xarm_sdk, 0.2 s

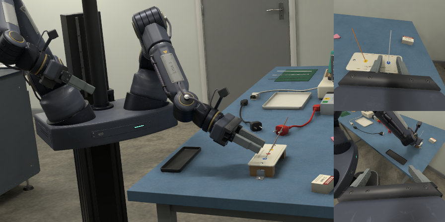R 430 -189 1099, 6 80 -59, 100 -3 6, 110. L 710 183 921, 66 59 -46, 66 -75 0, 40. Camera 1897 -607 1373, -89 40 -23, 43 90 -9
right.set_servo_cartesian([429.5, -189.3, 1098.9, 173.8, -53.4, 93.4])
right.set_gripper_position(850)
left.set_servo_cartesian([710.3, 182.8, 920.5, -179.6, -62.4, 41.3])
left.set_gripper_position(309)

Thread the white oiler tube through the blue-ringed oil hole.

right.set_servo_cartesian([429.3, -189.5, 1098.9, 173.7, -53.4, 93.4])
left.set_servo_cartesian([686.9, 162.3, 944.1, -179.5, -55.4, 41.2])
